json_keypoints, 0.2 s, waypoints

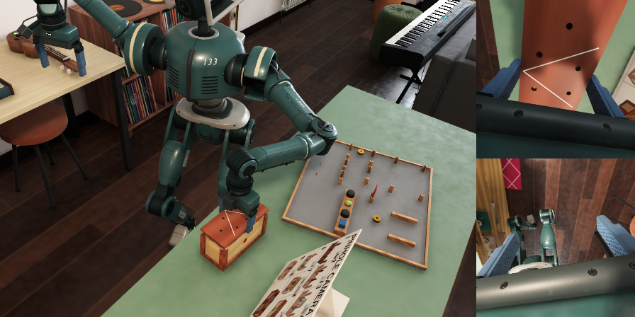R 393 -276 395, 0 0 -100, 0 -100 0, 110. L 507 289 112, 0 0 -100, 40 92 0, 89. Base. Camera 1231 466 976, -73 -19 -65, -31 95 7
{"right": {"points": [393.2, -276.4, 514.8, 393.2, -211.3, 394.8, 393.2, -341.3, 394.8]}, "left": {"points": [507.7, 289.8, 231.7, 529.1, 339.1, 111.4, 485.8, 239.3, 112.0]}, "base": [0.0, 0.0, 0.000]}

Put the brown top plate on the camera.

{"right": {"points": [393.2, -276.3, 514.8, 393.2, -211.3, 394.9, 393.2, -341.3, 394.8]}, "left": {"points": [507.6, 289.7, 225.7, 527.1, 334.5, 105.4, 487.8, 243.8, 105.9]}}
